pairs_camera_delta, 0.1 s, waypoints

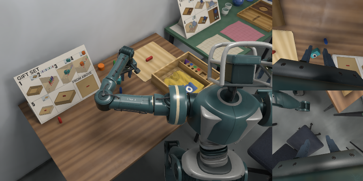R 709 -54 1353, 0 64 77, -25 -74 62, 55. L -60 -80 1438, -6 57 82, -85 40 -34, 36. Base. Camera 1172, 1 -64 -76

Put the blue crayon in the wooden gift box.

R: position x=+0 y=+0 z=+0 rotation rx=-0.3 ry=-0.1 rz=+0.7 | L: position x=-23 y=+32 z=+14 rotation rx=+0.0 ry=-1.9 rz=-2.2 | base forward=+0 left=+0 turn_left=+0.0
